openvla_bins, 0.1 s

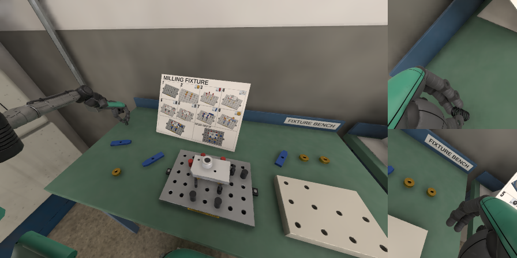R 501 133 288, 2 76 65, 42 -60 68, 48, tips 15 15 124, 24 78 126, 6 78 125, -10 40 66, -21 39 60. L -384 -51 717, 3 75 66, -52 58 -63, 7, tips 15 -36 124, 24 -58 125, 6 -58 125, -10 -40 62, -21 -40 56. Base. Head 15 35. Camera 475, -2 -76 -65

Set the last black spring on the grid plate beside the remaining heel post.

128 128 128 128 128 128 127 128 128 128 128 128 128 128 128 128 128 128 128 128 128 128 140 132 116 129 138 137 0 128 128 128 128 128 128 128 128 128 128 128 127 128 128 128 128 128 128 128 128
